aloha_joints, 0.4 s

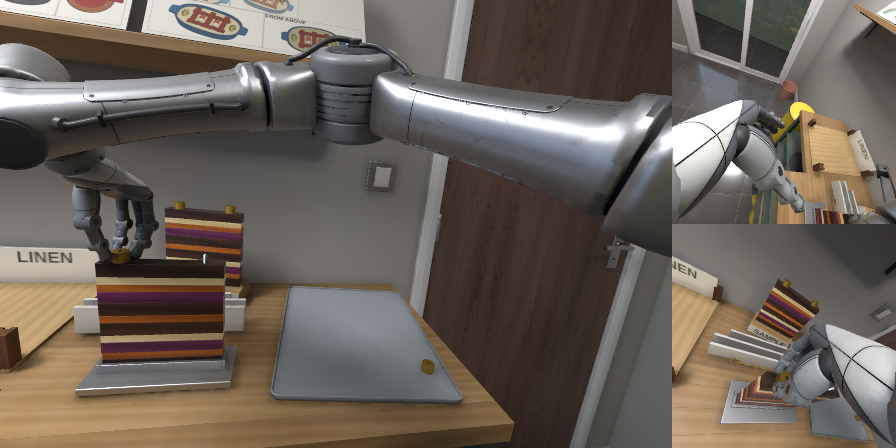R joints 104 24 -93 77 79 -99 127, 743 -21 215, 0 -1 -100, 55 -84 1, 15, tips 16 35 133, 25 62 134, 7 72 137, -11 62 131. L joints 93 82 -60 125 -108 88 -22, 575 230 370, 64 -49 -59, -36 -87 33, 104, tips 9 10 133, 25 -112 135, 7 -113 135, -11 -113 131. Torso joints 718. Base. Camera 195 89 386, 66 -72 -21, -72 -69 9
[1.623, 1.434, -1.039, 2.183, -1.885, 1.534, -0.388, 1.00, 0.009, 0.010, 0.133, 0.025, -0.112, 0.135, 0.007, -0.113, 0.135, -0.011, -0.113, 0.131, 1.806, 0.421, -1.617, 1.341, 1.384, -1.721, 2.224, 0.15, 0.016, 0.035, 0.133, 0.025, 0.062, 0.134, 0.007, 0.072, 0.137, -0.011, 0.062, 0.131, 0.718, 0.000, 0.000, 0.000]

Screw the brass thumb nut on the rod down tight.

[1.622, 1.435, -1.039, 2.182, -1.885, 1.533, -0.388, 1.00, 0.009, 0.010, 0.133, 0.025, -0.112, 0.135, 0.007, -0.113, 0.135, -0.011, -0.113, 0.131, 1.806, 0.422, -1.617, 1.341, 1.384, -1.721, 2.222, 0.29, 0.015, 0.029, 0.135, 0.025, 0.076, 0.136, 0.007, 0.075, 0.136, -0.011, 0.074, 0.131, 0.718, 0.000, 0.000, 0.000]
